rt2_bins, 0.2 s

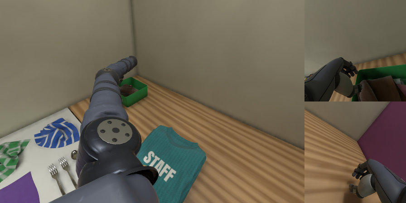R 419 -320 72, 25 -4 -97, 96 -13 26, 22, tips 15 28 124, 21 66 125, 4 66 125, -12 66 121, -28 68 110. L 217 909 154, -14 17 -97, 73 -65 -22, 31, tips 15 -24 125, 21 -69 125, 4 -70 125, -12 -70 121, -27 -71 109. Base. Head 63 39. Camera 89 77 601, 35 69 -63, 89 -45 0

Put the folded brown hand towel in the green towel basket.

0 128 128 128 128 128 128 196 128 128 128 128 128 128 128 128 128 128 128 128 128 128 128 130 124 139 120 123 118 174 128 128 128 128 128 128 128 128 128 128 128 128 128 128 128 128 128 128 128 128
